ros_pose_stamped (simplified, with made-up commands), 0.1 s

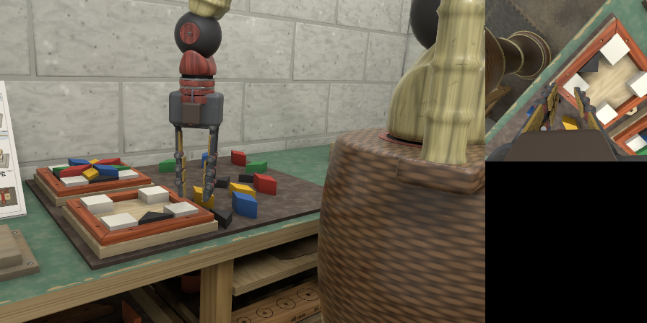R 424 176 953, 1 0 -100, 81 59 0, 36. Base. Camera -138 673 1186, 65 -73 -23, -74 -67 5
pose: {position: {x: 0.4240, y: 0.1759, z: 0.9530}, orientation: {x: 0.454, y: 0.891, z: 0.001, w: 0.003}}
gripper: {position: 0.0357}
base: {forward: 0.0000, left: 0.0000, turn_left: 0.000}

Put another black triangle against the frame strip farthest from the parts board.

pose: {position: {x: 0.4146, y: 0.1448, z: 0.9528}, orientation: {x: 0.304, y: 0.953, z: -0.002, w: 0.004}}
base: {forward: 0.0001, left: 0.0000, turn_left: 0.000}
